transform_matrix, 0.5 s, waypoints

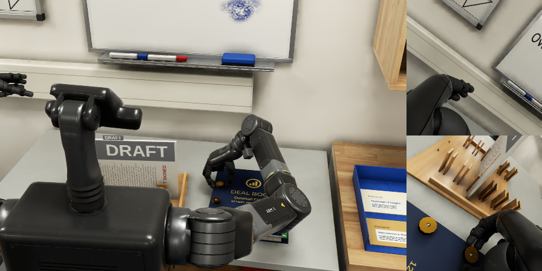R 552 -216 927, -1 0 -100, 5 100 0, 29, tips 15 25 124, 24 68 125, 7 69 125, -9 40 65, -21 39 59. L 528 340 1251, 50 -81 -30, -85 -52 -1, 96, tips 15 12 123, 21 -106 124, 4 -106 125, -13 -107 122, -28 -104 102. Base. Camera -687 -277 1823, 86 8 -50, 9 -100 -1
right matrix: -0.999 0.051 -0.007 0.552 0.051 0.999 0.001 -0.216 0.007 0.001 -1.000 0.927; gripper: 0.029; thumb: 0.015 0.025 0.124; index: 0.024 0.068 0.125; middle: 0.007 0.069 0.125; ring: -0.009 0.040 0.065; little: -0.021 0.039 0.059
left matrix: 0.148 -0.854 0.499 0.528 -0.262 -0.521 -0.813 0.340 0.954 -0.011 -0.301 1.251; gripper: 0.096; thumb: 0.015 0.012 0.123; index: 0.021 -0.106 0.124; middle: 0.004 -0.106 0.125; ring: -0.013 -0.107 0.122; little: -0.028 -0.104 0.102
base: 0.000 0.000 0.000

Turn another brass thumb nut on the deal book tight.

right matrix: -0.928 -0.373 -0.002 0.552 -0.373 0.928 -0.001 -0.215 0.002 0.000 -1.000 0.928; gripper: 0.027; index: 0.024 0.067 0.125; middle: 0.007 0.068 0.125; ring: -0.010 0.041 0.066
left matrix: 0.147 -0.854 0.499 0.527 -0.261 -0.520 -0.813 0.341 0.954 -0.011 -0.300 1.251
